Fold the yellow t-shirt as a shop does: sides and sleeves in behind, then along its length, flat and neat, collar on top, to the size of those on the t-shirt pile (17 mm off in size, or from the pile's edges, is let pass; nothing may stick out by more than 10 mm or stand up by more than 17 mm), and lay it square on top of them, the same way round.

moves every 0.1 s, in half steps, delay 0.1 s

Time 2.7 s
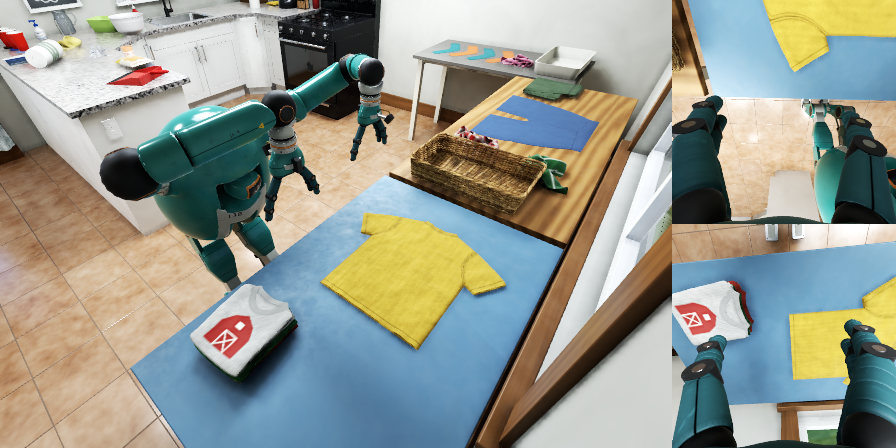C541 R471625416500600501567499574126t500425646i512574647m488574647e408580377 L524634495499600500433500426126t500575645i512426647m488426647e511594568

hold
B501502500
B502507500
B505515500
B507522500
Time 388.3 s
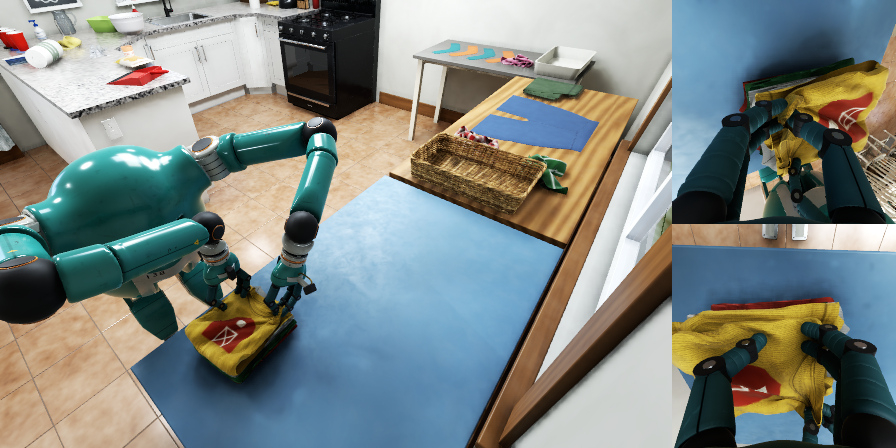C541 R430676380500600495558504581037t500472646i512526647m488527646e390594324 L462674368469592475434460437000t500508646i512496648m488494647e488603456

R503500510 L502502501499498502500
R503500510
R503500510502500501500
R501502508 L502500501
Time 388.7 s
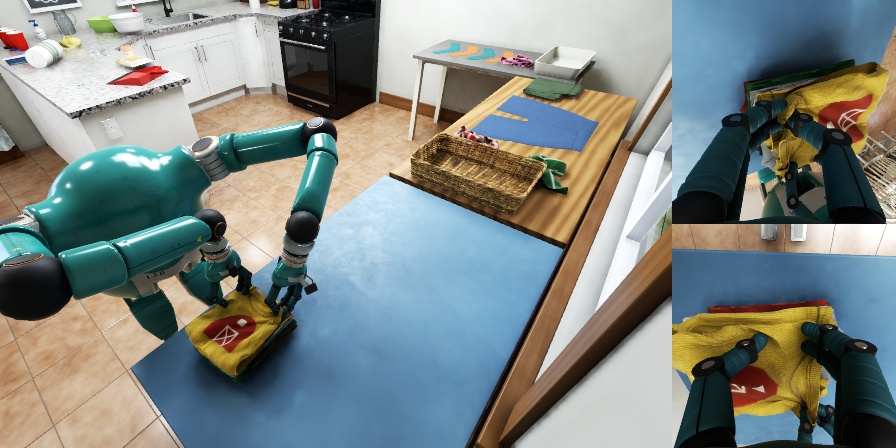C541 R431676382500600496558504581037t500473645i512527647m488527646e391594325 L462674368468591475435460436000t500508646i512496648m488494647e488603457

R501502506e504496508
R501500506 Le499494502
hold
L501500498
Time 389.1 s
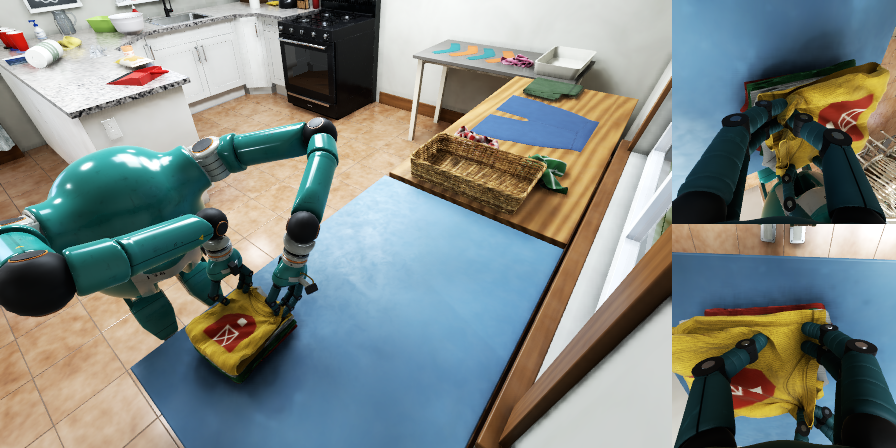C541 R431676384499600496558503581037t500473645i512527647m488527646e392593327 L462674368468591475435460436000t500508646i512496648m488494647e488603457

R500504500i500499500
hold
hold
hold
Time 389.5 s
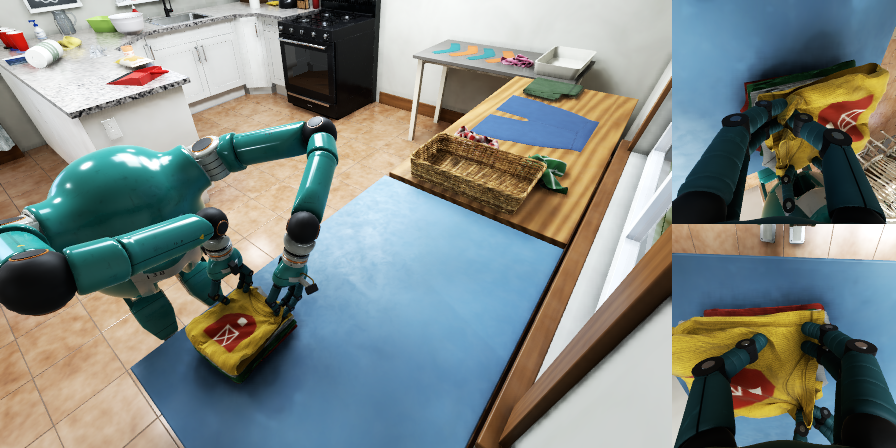C541 R431676384500600496558503581037t500473645i512526647m488527646e392593327 L462674368468591475435460436000t500508646i512496648m488494647e488603457

hold
hold
R500500500
hold
Rt500500501m500500501
hold
hold
hold
hold
Rt500500499m500500499
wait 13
Rt500501500
hold
hold
hold
R500488500 L500498500
R502478501 L498494499
R507472508504500498500 L497490500501500498500
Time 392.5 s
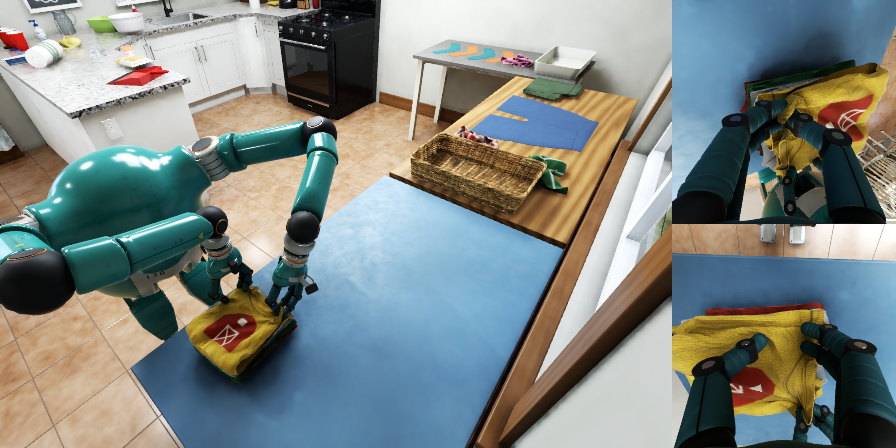C541 R431674384500600496558503581036t500473645i512526647m488526646e391593327 L462674368468591475435460436000t500508646i512496648m488494647e488603457

R513476515506500495500 L497490500502500497500
R518486519508500493500 L498490499502500497500
R520500520509500494500t500499500 L498490499502500497500
R517516518509500494500 L498490499502500497500
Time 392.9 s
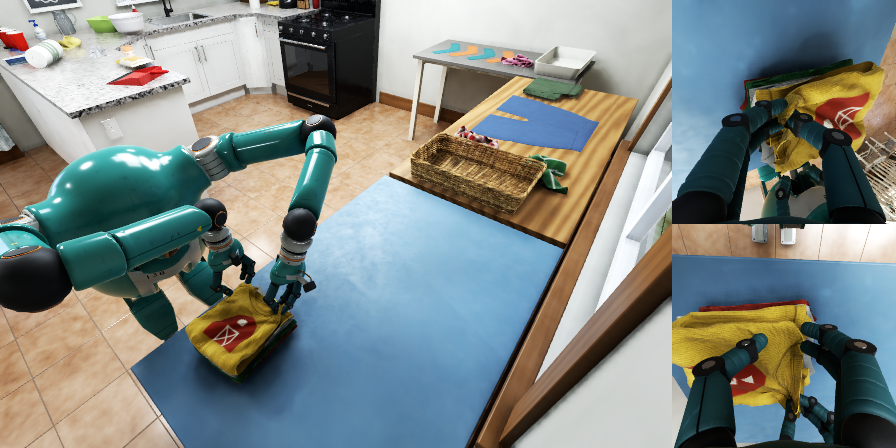C541 R434670388503600501558497581036t500473645i512526647m488526646e391592327 L462672368470592476434462436000t500508646i512496648m488494647e487601456

R510526513 L498490499502500497500
R505528506502500497500 L498490499
R502526501 L497490500501500498500
R499516502 L497492500504500498500
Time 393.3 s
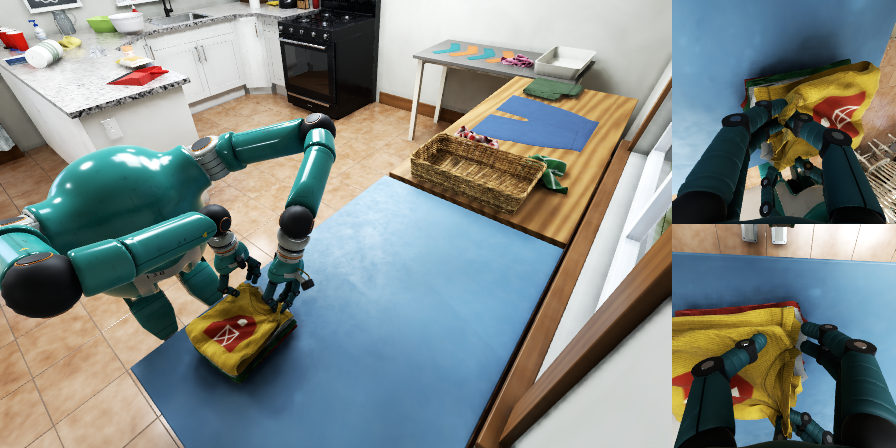C541 R436675390506600504558493581037t500472645i512526647m488526646e393595327 L461670368472593477433464435000t500508646i512496648m488494647e487600455

R500506500 L498494499
hold
L500498500
Rt500500501
hold
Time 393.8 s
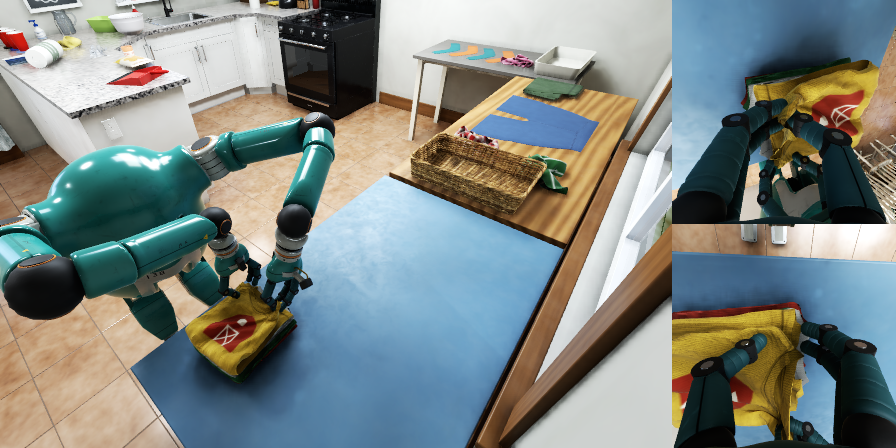C541 R436676390506600504558493581037t500472645i512526647m488526646e393597327 L461669368473594479433466435000t500508646i512496648m488494647e487599454

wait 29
R498504499t500504500i500496500m500497501
R496504495t500505500i500495500m500496501
R495504494t500505500i500495500
R496504495t500505500i500495500m500495500
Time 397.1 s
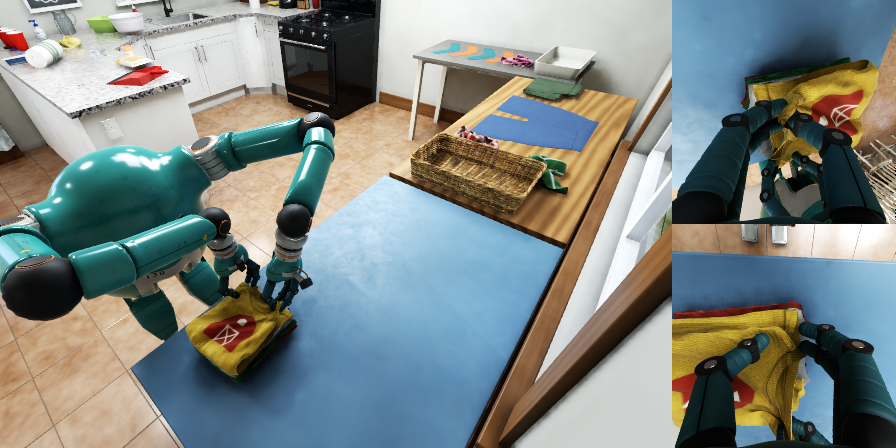C541 R435676389506600504558493581031t500476645i512523647m488524647e393596327 L461669368473594479433466435000t500508646i512496648m488494647e487599454

R496504495t500504499i500497499m500496499
R496504495t500513495i500490497m500488496
Rt500522491i500483494m500482494
Rt500520491i500484494m500484494
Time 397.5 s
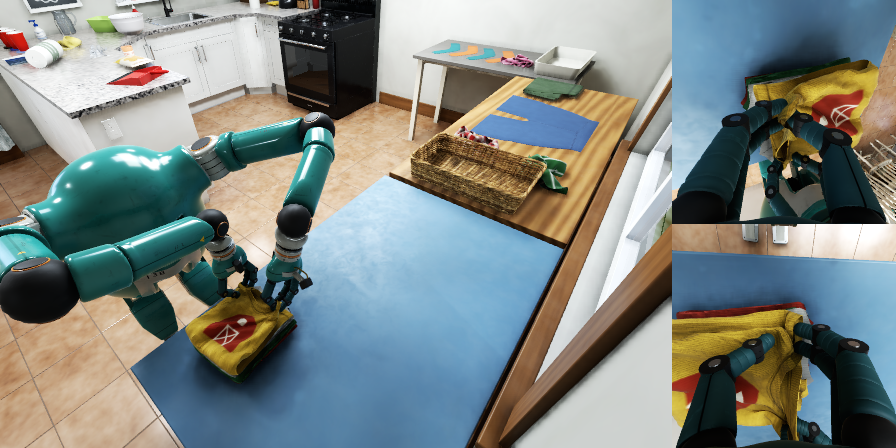C541 R435676388506600504558493581015t500484643i512517645m488516645e392596325 L461669368473594479433466435000t500508646i512496648m488494647e487599454

Rt500512496i500489497m500490497
R498500499t500504500i500496500m500496500
Rt500500502i500499501m500499501
Rt500499502i500500501m500500501
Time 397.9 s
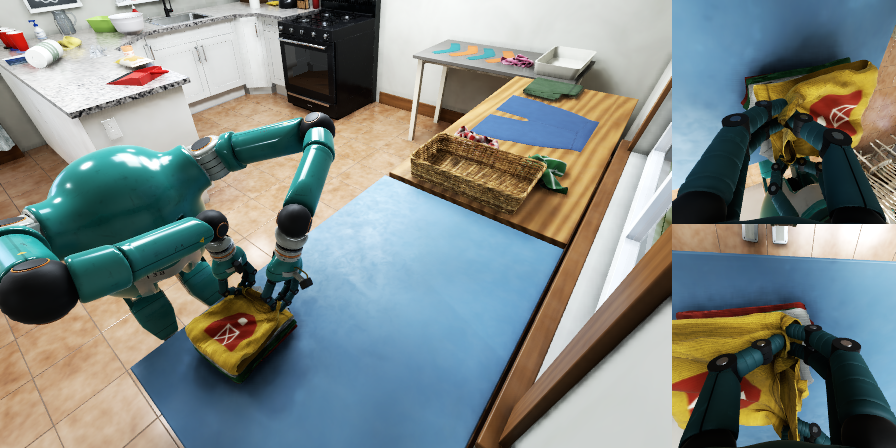C541 R434677388506600504558493581001t500492641i512510644m488510644e392597325 L461669368473594479433466435000t500508646i512496648m488494647e487599454

Rt500498502
Rt500497502i500500501m500500501
Ri500501501m500500501
Rt500497502m500500501
Rt500498501
Rt500498501
Rt500499501i500499500
Rt500506498i500494498m500494498
Rt500514494i500487495m500487495
Rt500521489i500482492m500481492
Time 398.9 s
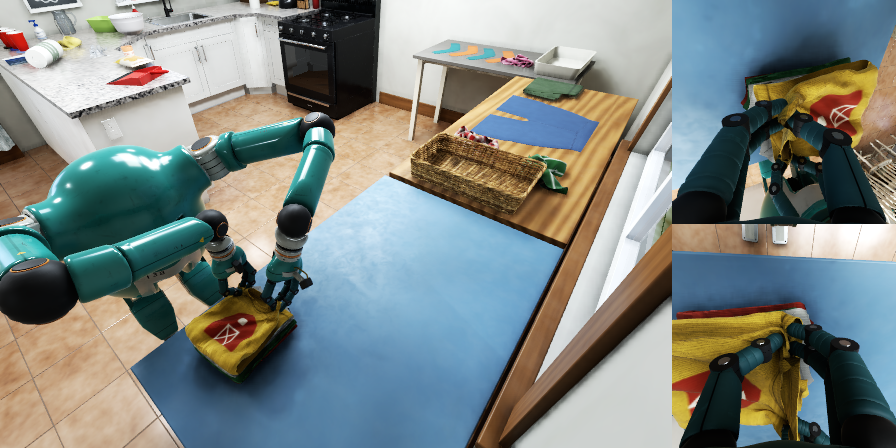C541 R434676388506600505558493581002t500491644i512510646m488510646e392597325 L461669368473594479433466435000t500508646i512496648m488494647e487599454

Ri500483492
hold
Rt500518489m500484492
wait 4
R502496504498500503500
R502492507495500504500
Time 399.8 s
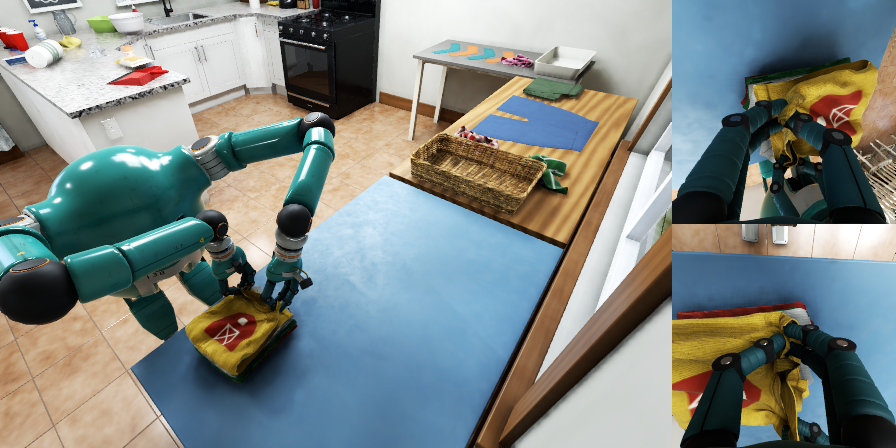C541 R434676388506600504558493581000t500494643i512508645m488508645e392597325 L461669368473594479433466435000t500508646i512496648m488494647e487599454

R504488508494500505500e510482523
R504488508492500507500
R504488508491500506500
R504490508491500506500
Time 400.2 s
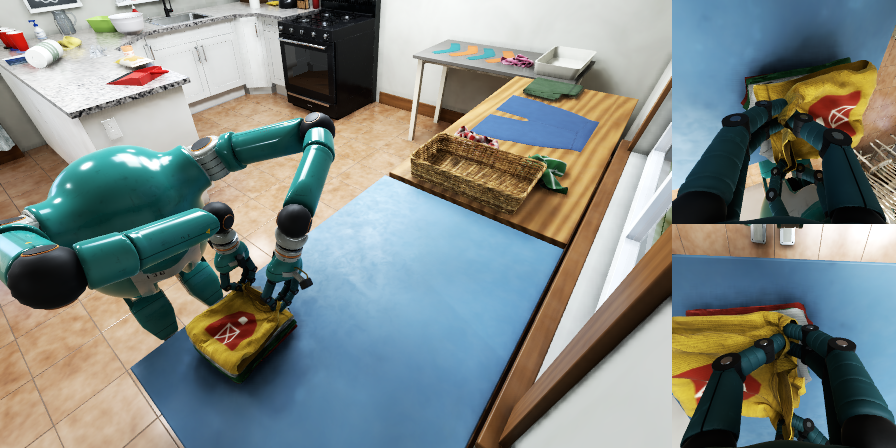C541 R435674390501600498558501581000t500494643i512508645m488508645e395593331 L461669368473594479433466435000t500508646i512496648m488494647e487599454

R502492507492500507500
R501492506492500507500
R501494506492500504500
R501496506492500504500
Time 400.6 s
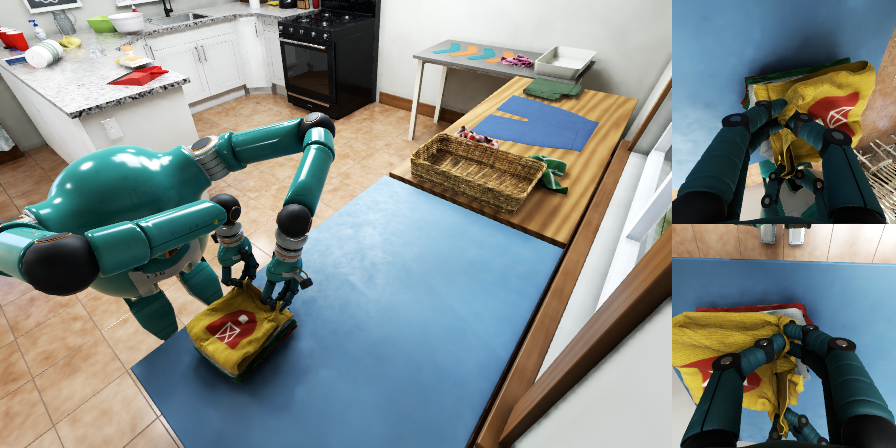C541 R435672391497600493558508581000t500494643i512507645m488508645e396593335 L461669368473594479433466435000t500508646i512496648m488494647e487599454

hold
hold
hold
hold
R500500503499500502500 L502502501
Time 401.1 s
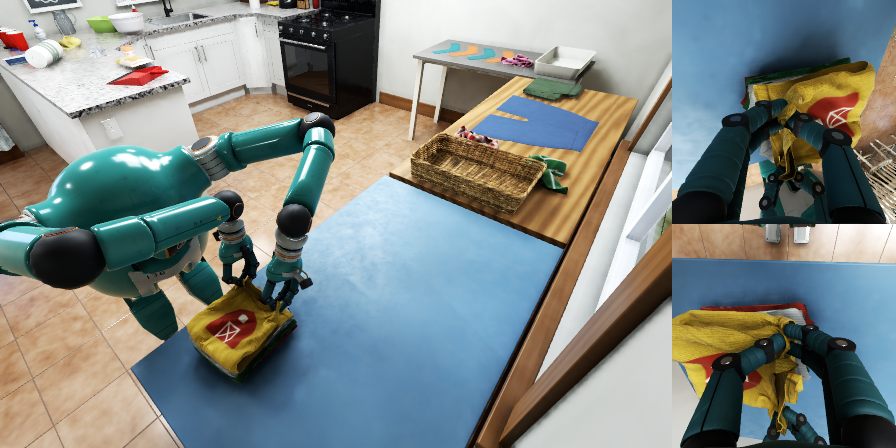C541 R435672391495599490558511581000t500494643i512507645m488508645e398592337 L461669368473594479433466435000t500508646i512496648m488494647e487599454

R502500504495498504500 L503504500
R501502506492498507500 L503506500499498502500
R501502506491498506500 L503508502496498502500
R501502506491498506500 L503508502496500502500
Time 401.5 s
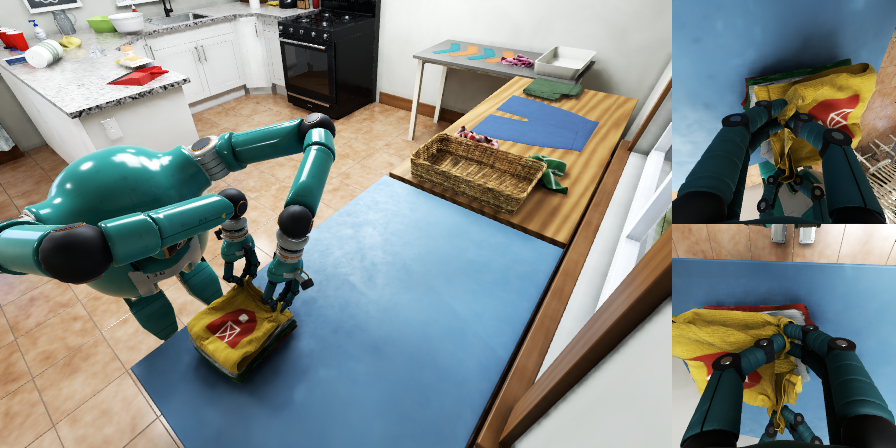C541 R435672392492599486557516581000t500494643i512507645m488508645e399592340 L461670368472594478433465434000t500508646i512496648m488494647e487599455

R501502506490496507500 L503508502
R501504506491496508500 L503510500499500502500
R501506506491498506500 L503510500498500503500
R499508504491498506500 L502510501498500503500
